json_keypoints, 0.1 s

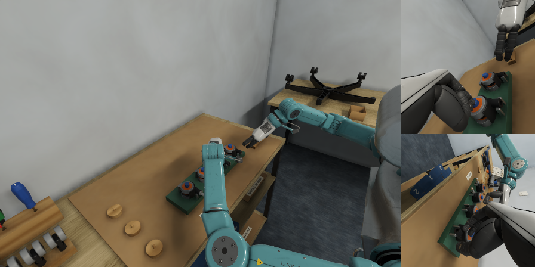R 635 -176 101, 56 -15 -82, 21 98 -3, 26, tips 15 26 125, 21 67 125, 4 68 125. L 708 -22 94, 17 -34 -93, -61 71 -36, 0, tips 21 -44 80, 17 -50 125, 6 -44 75. Base. Camera 325 536 630, 55 -65 -53, -78 -62 -4
{"right": {"points": [568.7, -158.1, 199.7, 630.7, -198.2, 102.2, 640.3, -153.1, 100.7], "thumb": [15.2, 26.2, 124.6], "index": [20.9, 67.1, 125.4], "middle": [4.1, 67.6, 125.3]}, "left": {"points": [688.4, 18.8, 205.6, 702.2, -14.5, 90.7, 714.4, -28.6, 98.0], "thumb": [21.0, -44.0, 80.2], "index": [16.7, -50.5, 125.3], "middle": [6.1, -44.0, 74.5]}, "base": [0.0, 0.0, 0.000]}

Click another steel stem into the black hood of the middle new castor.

{"right": {"points": [591.4, -196.2, 206.0, 637.3, -233.6, 99.1, 649.9, -189.2, 98.9], "thumb": [15.2, 25.6, 124.6], "index": [20.9, 66.7, 125.3], "middle": [4.0, 67.5, 125.4]}, "left": {"points": [692.4, 17.2, 184.9, 703.4, -13.0, 68.8, 715.7, -27.3, 75.4], "thumb": [21.1, -44.1, 79.8], "index": [16.7, -47.5, 124.3], "middle": [6.1, -44.0, 74.4]}, "base": [0.3, -0.1, 0.000]}
